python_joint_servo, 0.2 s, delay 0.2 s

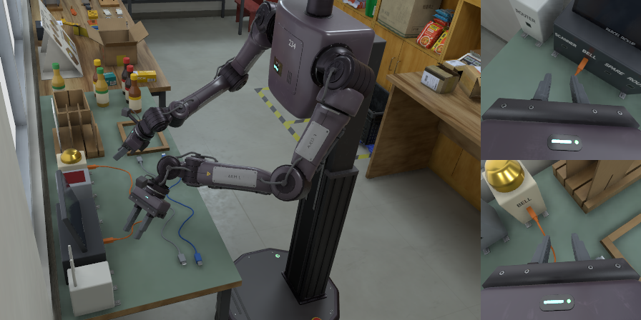R joints 11 30 -35 89 15 -63 -126, 581 -279 79, 57 -32 -76, -49 -87 -1, 38. L joints 28 14 -58 74 32 -70 -127, 611 123 83, 58 31 -75, 48 -88 1, 34. Torso joints 851. Base. Camera 757 1118 1032, -34 -75 -57, -93 36 9
right.servo_j([0.199, 0.517, -0.614, 1.551, 0.268, -1.099, -2.199])
right.gripper.move(0.038)
left.servo_j([0.493, 0.242, -1.010, 1.285, 0.554, -1.216, -2.216])
left.gripper.move(0.034)
torso.move(0.851)
base.move(0.000, 0.000, 0.000)

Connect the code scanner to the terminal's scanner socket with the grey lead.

right.servo_j([0.323, 0.524, -0.854, 1.496, 0.586, -1.335, -2.073])
left.servo_j([0.573, 0.194, -1.150, 1.195, 0.761, -1.431, -2.082])
left.gripper.move(0.037)
